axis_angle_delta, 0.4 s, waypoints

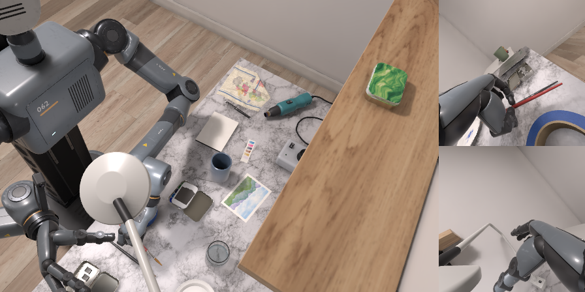R 525 -289 379, 93 37 -9, 38 -88 29, 96, tips 17 -13 122, 29 106 124, 6 107 125, -18 107 121. L 452 -155 48, 10 -19 -98, -12 97 -20, 0, tips 16 -36 107, 25 -54 109, 6 -45 64, -14 -42 57. Camera 752 -339 1062, -22 50 -84, 84 53 9

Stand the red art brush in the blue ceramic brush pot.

right position: 0.0 0.0 0.0
left position: 2.7 5.2 5.4; rotation: -0.44 0.67 0.60 21.7; thumb: 0.2 -0.6 -0.3; index: 0.0 0.6 -0.3; middle: 0.0 0.0 0.0; ring: 0.0 0.0 0.0
